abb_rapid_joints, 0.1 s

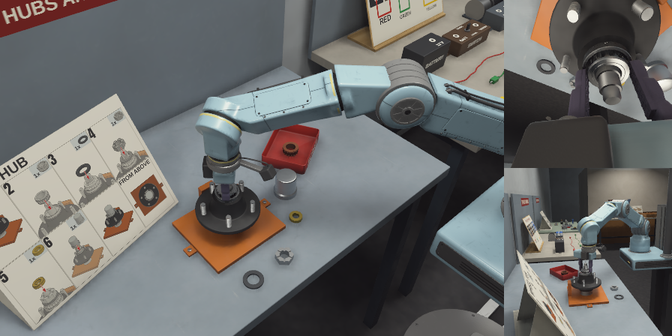R joints -51 63 -1 46 -23 85 -23, 506 535 997, -1 0 -100, 74 -67 0, 43. Torso joints 591. Base. Camera -83 948 1755, 56 -46 -69, -64 -77 0
MoveAbsJ [-50.5,62.7,-1.3,45.8,-23.3,85.3,-23.2], vmax, fine, tool0;
g_MoveTo 43.2;
Set_torso [591.4];
Set_base [0.0,0.0,0.0];

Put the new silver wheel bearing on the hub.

MoveAbsJ [-50.5,62.7,-1.3,45.9,-23.2,85.1,-23.2], vmax, fine, tool0;
g_MoveTo 55.4;
Set_base [0.0,-0.1,0.0];
